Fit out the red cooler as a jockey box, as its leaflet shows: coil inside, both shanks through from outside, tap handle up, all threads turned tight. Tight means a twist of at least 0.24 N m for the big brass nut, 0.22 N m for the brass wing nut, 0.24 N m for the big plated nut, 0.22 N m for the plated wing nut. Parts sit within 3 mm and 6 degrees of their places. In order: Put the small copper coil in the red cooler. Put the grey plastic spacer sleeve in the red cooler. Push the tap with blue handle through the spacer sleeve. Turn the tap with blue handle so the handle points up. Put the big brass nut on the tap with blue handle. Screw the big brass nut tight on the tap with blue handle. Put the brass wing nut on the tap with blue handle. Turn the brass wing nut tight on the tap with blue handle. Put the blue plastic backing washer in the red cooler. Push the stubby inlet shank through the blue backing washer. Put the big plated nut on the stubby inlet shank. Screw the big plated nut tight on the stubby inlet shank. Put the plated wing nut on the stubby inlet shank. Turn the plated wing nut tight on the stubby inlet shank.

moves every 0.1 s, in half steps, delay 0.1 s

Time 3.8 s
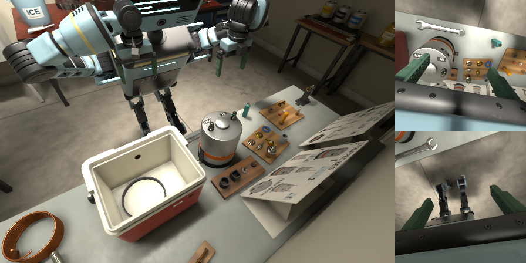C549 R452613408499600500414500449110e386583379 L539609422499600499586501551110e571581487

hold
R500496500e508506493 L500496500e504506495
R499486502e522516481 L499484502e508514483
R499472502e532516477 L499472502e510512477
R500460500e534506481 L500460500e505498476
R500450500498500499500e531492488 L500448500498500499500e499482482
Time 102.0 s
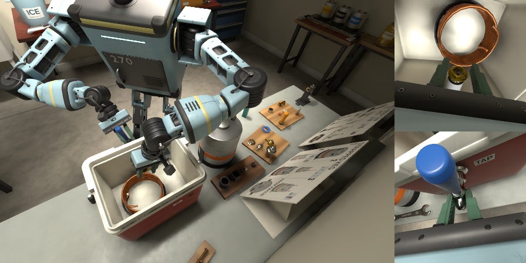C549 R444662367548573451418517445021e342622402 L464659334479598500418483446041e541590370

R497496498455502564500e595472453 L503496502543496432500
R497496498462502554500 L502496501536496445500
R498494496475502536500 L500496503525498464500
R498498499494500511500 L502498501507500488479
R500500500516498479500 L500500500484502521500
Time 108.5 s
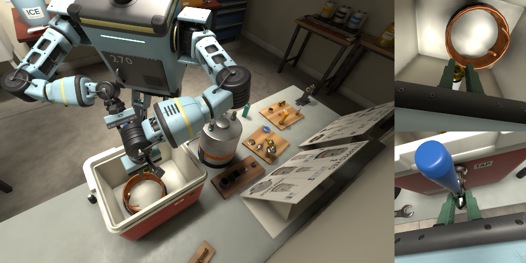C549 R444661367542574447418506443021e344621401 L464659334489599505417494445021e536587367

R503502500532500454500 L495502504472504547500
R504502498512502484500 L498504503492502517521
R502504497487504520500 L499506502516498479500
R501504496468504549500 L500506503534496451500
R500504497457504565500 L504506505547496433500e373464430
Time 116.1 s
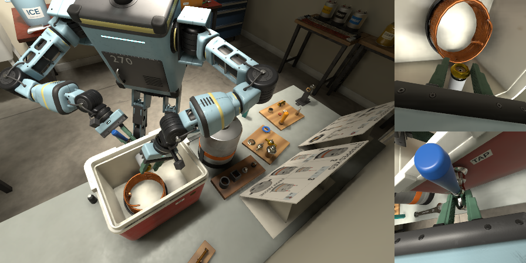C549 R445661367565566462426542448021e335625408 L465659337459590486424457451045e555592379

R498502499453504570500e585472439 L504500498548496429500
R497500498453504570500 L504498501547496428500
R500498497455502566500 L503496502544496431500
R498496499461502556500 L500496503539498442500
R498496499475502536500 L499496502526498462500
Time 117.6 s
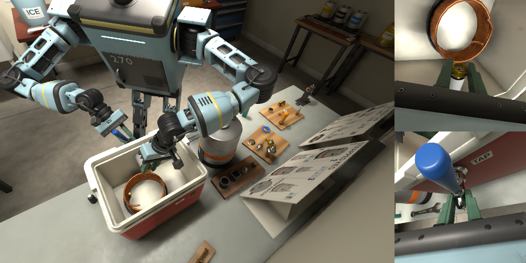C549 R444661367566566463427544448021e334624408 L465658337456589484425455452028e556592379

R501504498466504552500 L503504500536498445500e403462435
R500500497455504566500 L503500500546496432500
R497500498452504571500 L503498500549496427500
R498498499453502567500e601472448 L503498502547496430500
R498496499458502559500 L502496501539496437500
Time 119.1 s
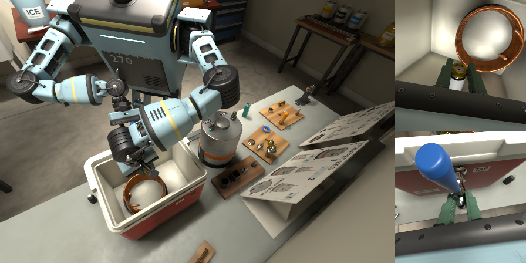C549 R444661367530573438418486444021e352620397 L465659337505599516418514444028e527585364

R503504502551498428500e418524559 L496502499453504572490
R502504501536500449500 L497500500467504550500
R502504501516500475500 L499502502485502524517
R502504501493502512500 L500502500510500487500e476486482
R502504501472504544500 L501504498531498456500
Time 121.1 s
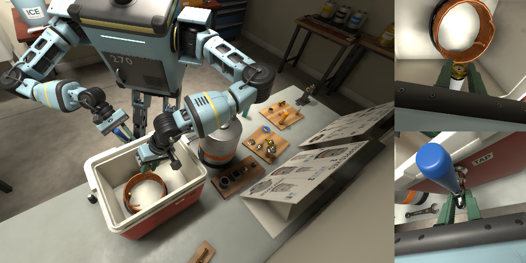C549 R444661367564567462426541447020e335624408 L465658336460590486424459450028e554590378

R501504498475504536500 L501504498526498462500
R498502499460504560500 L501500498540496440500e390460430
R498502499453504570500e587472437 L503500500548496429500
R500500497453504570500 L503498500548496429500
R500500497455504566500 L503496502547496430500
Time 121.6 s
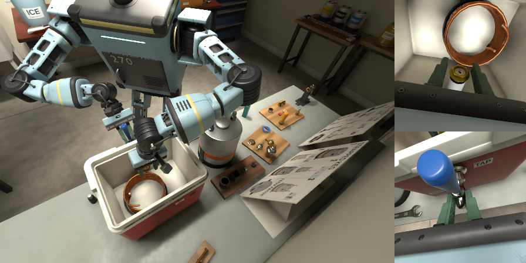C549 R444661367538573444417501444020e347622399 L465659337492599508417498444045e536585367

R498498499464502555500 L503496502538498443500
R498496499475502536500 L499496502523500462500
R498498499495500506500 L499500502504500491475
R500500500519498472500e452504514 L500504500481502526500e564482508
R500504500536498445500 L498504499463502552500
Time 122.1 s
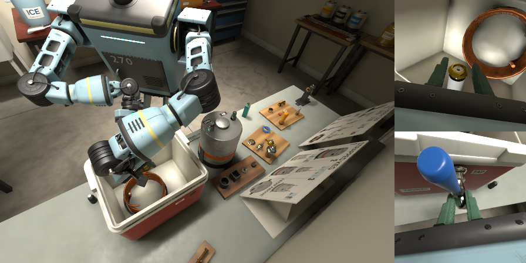C549 R444661367509566425425455451020e364618392 L465659337530589534427544449045e509587361

R502506501546498432500 L496504499454504568500
R502508501551498426500e394530558 L496506499451504576500
R503508502553496425500 L496506499453506577500
R502506501546498435500 L496504502459504564500
R502504501531500458500 L496504502474502541500
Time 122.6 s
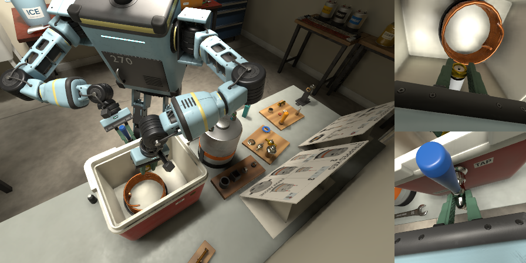C549 R445661367554571455421525444021e339623404 L465658336472596494419473447028e547588373

R503504500507502490500 L497504500496502509517
R503506500482502527500 L500506500520500473500e454476465
R501506498465502554500 L502506501538496446500
R500502497455504566500e580474443 L501500498546496432500
R500502497453504570500 L504498501547496428500
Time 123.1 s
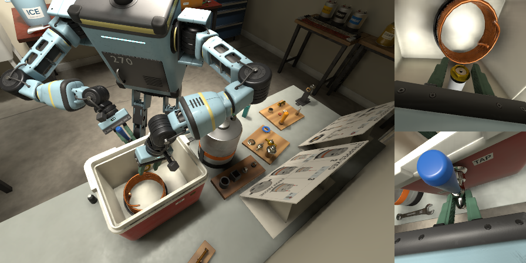C549 R444661367551572453420521445020e340624404 L465659337475597497419477446045e545587372

R500500497454504568500 L502496501545496429500
R498498499459504562500 L502498501542496437500
R498498499472502541500 L499496502531498456500
R498498499483500522500 L499496502515500476500
Re515490494 L500500503506500489500
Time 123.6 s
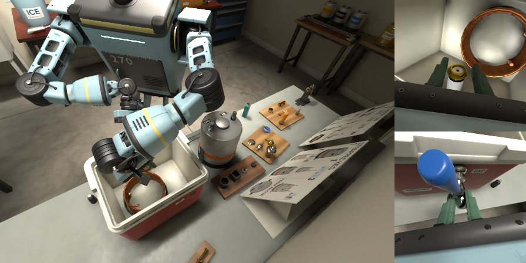C549 R444661367511567426423458451020e364619392 L465659337527591532425541447045e509587361

R500498500
hold
hold
R500500500516500475500 L498502499484502525475
R500502500533498450500 L498504499467504550500e620474517
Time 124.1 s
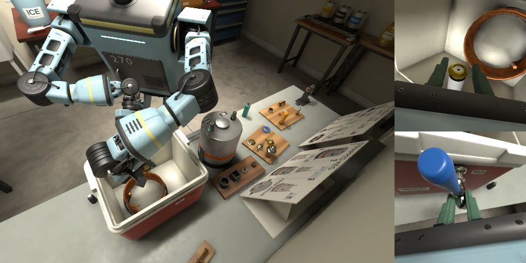C549 R444661367507564424427452452020e366617391 L465659337533587536429548449045e507587361

R502504501543496435500 L501502498455502566500
R502506501548498429500e394528555 L496502499452504574500
R503506502553498425500 L494502498451504576500
R503504502551498428500 L496500499455504571500
R503502500536500449500 L497498500469504552500
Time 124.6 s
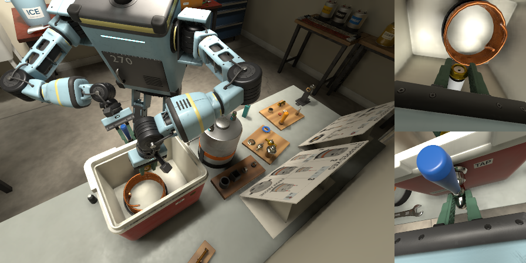C549 R444661367550572453420519444020e341623403 L465659336478597498418480446032e544586371

R504502501516500475500 L499498502486502525513
R504504501490502513500 L500500503511500486500
R502504501469504544500e546488462 L502502501531496456500e422466447
R500504500458504563500 L503504502543496435500
R501504498455504571500 L506502502549496427500
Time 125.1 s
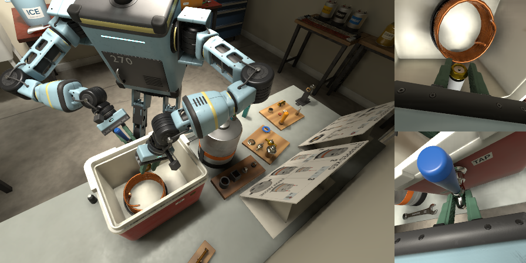C549 R444661367555570455421528446020e339624405 L465658337470595493420471448032e548587374

R500504497453504570500 L506500502548496429500
R500500497454502568500e605472453 L504498501545496434500
R500496497466502552500 L502496501534496448500
R500498497480500530500 L499498502518498469475
R500500500502498494500 L499502502498500503500
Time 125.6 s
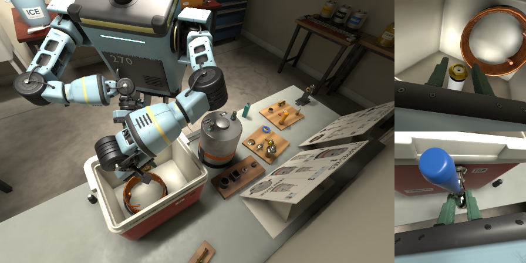C549 R444661367510567426424458451020e364618392 L465658337527591533425541448045e511586361

R500502500524498461500 L498504499475502536500e584480511
R500506500542498441500e404520535 L500504497460504560500
R502510501549498432500 L500506500453504570500
R503510502552498427500 L498508499452504574500
R503508502553496425500e411528563 L497508500452506574500
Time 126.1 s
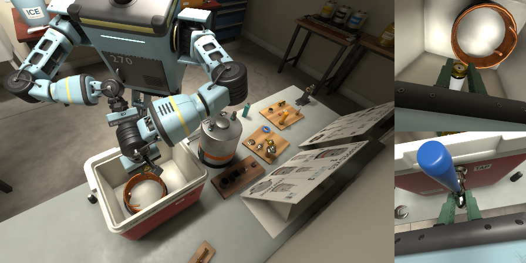C549 R444661367536573443418497444020e348621399 L465658337495599510417501444028e533583366

R502506501542498441500e440516547 L497506500462504557490
R502506501525500466500 L499506502479502532517
R503506500500502503500 L499506502502502497500
R503506500477502538500 L500504500526498462500
R500504497460504560500 L502500497540496440500
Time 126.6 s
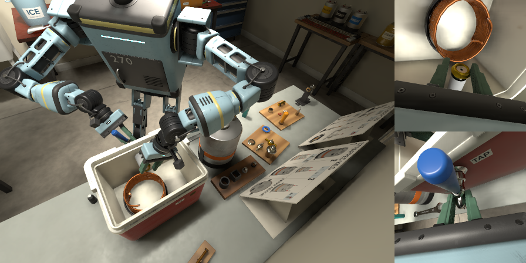C549 R444661367565566462426542448020e335625408 L465659337459590486424457451045e554590378

R500502497454504568500 L504502498547496430500e360464430
R500500497453504570500 L504498501548496429500
R500500497453502567500 L503494500545496429500
R500498497461502556500e590478463 L500498503539496442500
R500498497475502536500 L499498502525498464500
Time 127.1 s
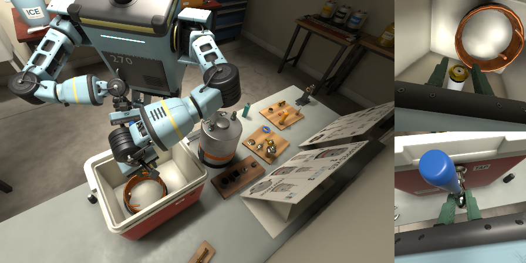C549 R444661367519570432420471448020e358620395 L466659337517595525421528445045e519584362

R498498499495500506500 L502500501504500491475
R500500500519498472500 L500502500481502526500
R503504500537496448500 L498504499463504552500e628480523
R502506501546498432500e395524547 L498504499454504568500
R503506502551498426500 L497504500452504574500
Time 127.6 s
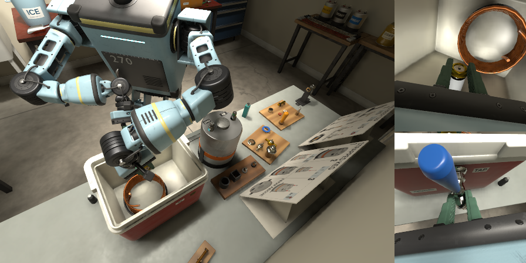C549 R444661367523572434419477446020e355620395 L465658337513597521420523445028e522584363

R503508502553498425500 L496504499451506576500
R503506502546498435500 L496502502458504566490
R502504501530500457500 L498502503474502541500
R504504501507500490500 L499504502497502508517e511500508
R504506501482502527500 L502504501520500473500
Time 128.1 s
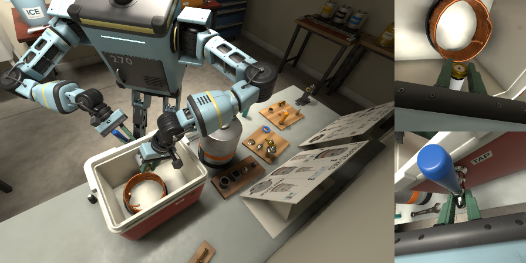C549 R444661367566565463427544448020e334625409 L464658337457589484425455452028e555590379

R503506500465504554500e558484453 L503504502538496446500
R501504498455504566500 L503502500546496432500
R500502497452504571500 L503500500549496427500
R500500497453502570500 L503498500548496429500
R500498497459502562500e596474459 L502496501542496437500e351506469
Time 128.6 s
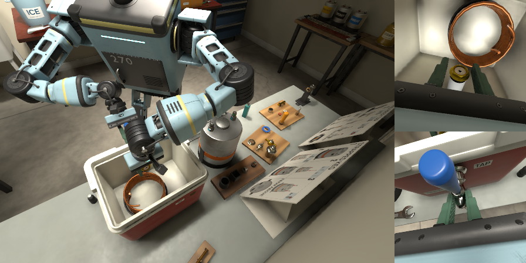C549 R444661367531573439417490446020e351622397 L465659337501599514418509444045e530584365

R500498497472502541500 L500496503528498456500
R500498497483500522500 L499496502515498476500
hold
hold
hold
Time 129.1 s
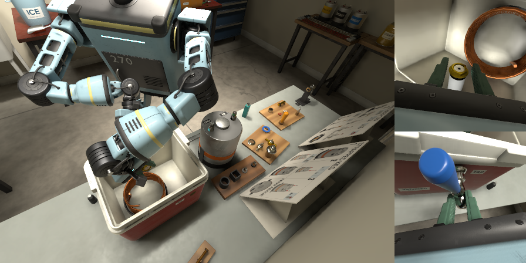C549 R444661367507564424427451452020e366618392 L465658338532587537429548449045e506586361

hold
L500502500
hold
L500502500
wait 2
R500500500516500475500 L500504497483502522475
R500502500534498448500e418516526 L500506497466504549500
R502506501545498434500 L500502497455504566500
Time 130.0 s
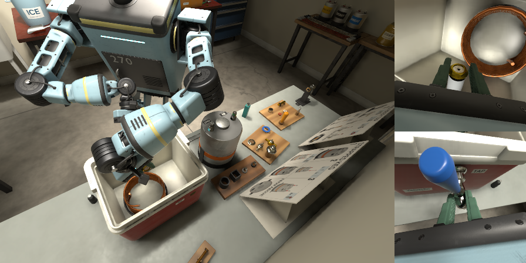C549 R444661367511567427424459450020e363619392 L465659337527591532425541448035e511585361

R502506501548498429500 L497502498453504572500e657502550
R503506502553498425500 L495502496452504574500
R503504502551498428500e420524560 L497500498453504572500
R504504501536498449500 L499498502466504552500
R504502501516500475500 L502500501485502524514
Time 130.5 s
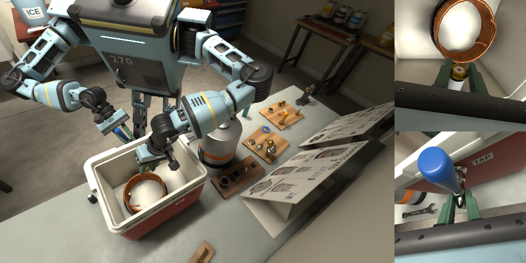C549 R444661367563568461425539447020e337624406 L464658336461591487423460450027e550587375

R504504501493502512500 L500504500511500486500
R503504500472504544500 L501502498531498456500
R500504497458504563500 L503500500543496435500
R500502497451504568500 L504500501549496427500e353468433
R500502497453502570500 L504498501548496429500
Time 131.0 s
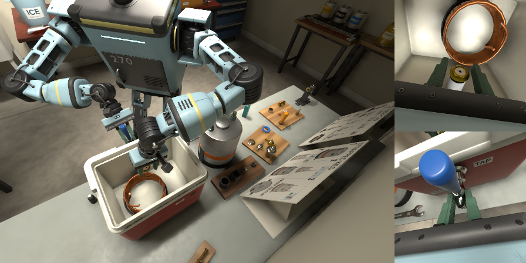C549 R444661367540574446417504445020e343624402 L465659337489599506417494444045e541585370

R500500497455502566500e603470452 L503496500543496432500
R500498497466502549500 L502496501534496448500
R500498497480502530500 L499496502521498468475
R500500497504500495500 L500500500498500503500
R501502498526498462500 L500504500475504536500
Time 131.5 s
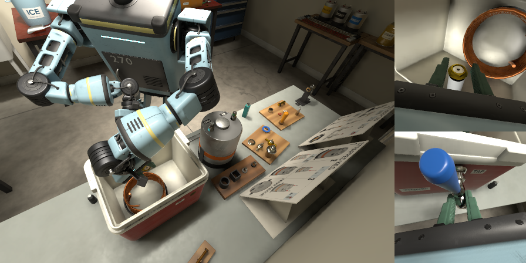C549 R444661367508565425425454452020e365618392 L465659337531588535427546449035e508586361

R500506500540496440500e400520537 L501504498458504559500e640478527
R502508501548498429500 L498506499453504570500
R503508502553498425500 L497506498451504576500
R503508502553496425500e412528564 L496504499451506576500
R503506502540498443500e440516547 L497502500462504557490
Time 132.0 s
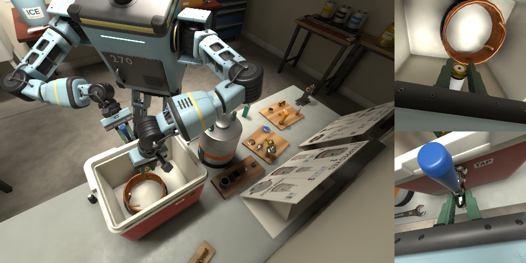C549 R444661367547573450419514444020e342623402 L464659337482598501418485445028e541585370

R502506501525500466500 L499502502480502533517
R504506501502502501500 L500504500502500497500
R503504500476504535500 L503502500525498464500
R501504498458504559500 L501500498540498440500e390460433
R500504497453502570500 L503500500548496429500
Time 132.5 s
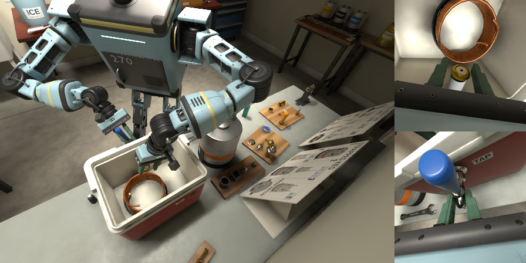C549 R444661367553571454420525446020e338625406 L465659337472596495420474447045e549587375

R500502497453502570500e599470441 L504498501549496427500
R500500497454502568500 L503496502546496432500
R500498497462502557500 L502496501538496443500
R501498498475502536500 L500498503523498462500
R500500500495500506500 L500500500504500491475
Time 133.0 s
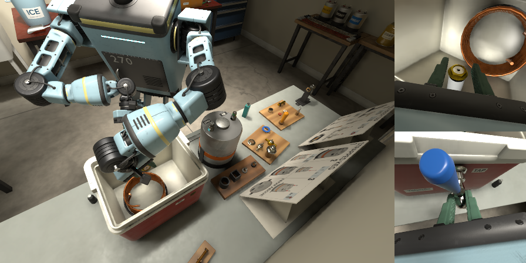C549 R444661367512567427423460450020e362619393 L465659337525591532425539447045e512585361

R500502500519498472500 L500502500481502526500
R501504498536496445500e409516532 L500504500463504552500e626476522
R502506501546496432500 L496504499454504568500
R504504501551498426500 L496504499452504574500
R504506501553498425500 L496504499453506577500
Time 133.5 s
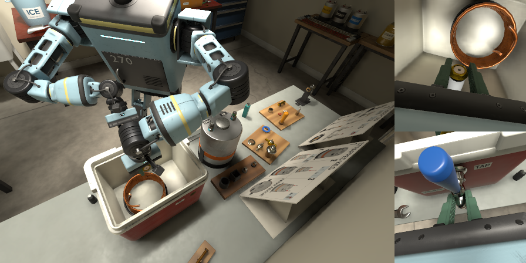C549 R444661367534573441418492444020e349621398 L465659337500599512418507444032e530582365

R504504501546498435500e433518553 L496502502458504566500e619534569
R504502501530500457500 L498500503473502542500
R504504501507502490500 L499502504496502509514
R504504501482504527500 L500502503520498473500
R503504500465504554500 L502502501538496446500
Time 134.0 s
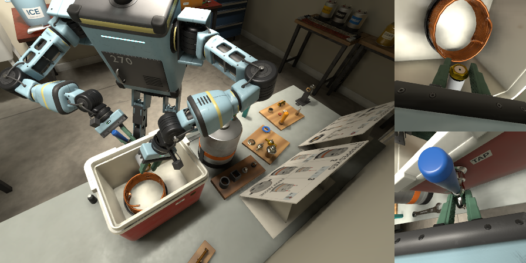C549 R444661367564567462425541447020e334625408 L464659337460591487423459451043e554588378

R501504498455504566500 L503500500546496432500
R500502497452504571500e595474439 L503500500549496427500e346476435
R500502497453502570500 L502498501548496429500
R498500496459502562500 L502496501542496437500
R500498497470502543500 L500496503528498456500
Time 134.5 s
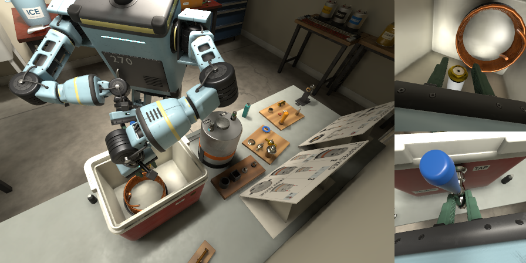C549 R444661367518570431420469448020e356620395 L465659337519594527422531446045e521583363

R498498499483500522500 L499498502515500476500
R498498499493500510500 L500500500
hold
hold
R500500500502502494500 L500502500498500503475
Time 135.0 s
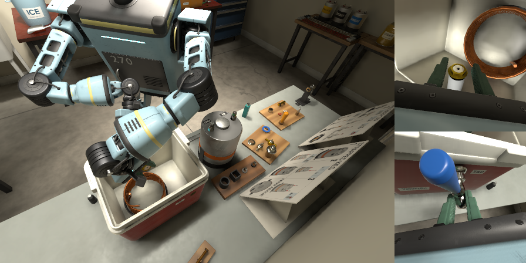C549 R444661367507564424427451452020e366618392 L465659337533587536428548450045e506586361

R501502498516500475500e460504510 L500502500483500522500
R501502498532498451500 L498502499467502548500
R500506500543496435500 L497502498457504565500e648480533
R502506501549498427500 L497502498453504572500
R503506502553498425500 L496502499451504576500
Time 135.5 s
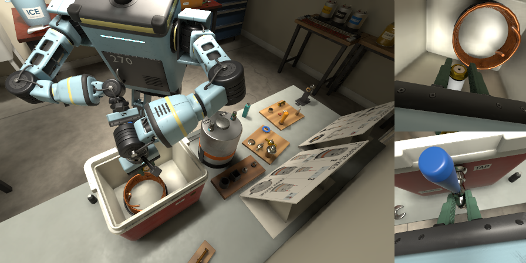C549 R444661367535573442418494443020e352621397 L465659337498599511417505444032e526582364

R503504502551498428500e421522559 L497502500453506572500
R504502501536500449500 L499500502467504550500
R504502501515502476500 L500500503488502523513
R503504500492502514500 L502502501511500486500
R502504501472504544500 L503502500532498454500e422466447
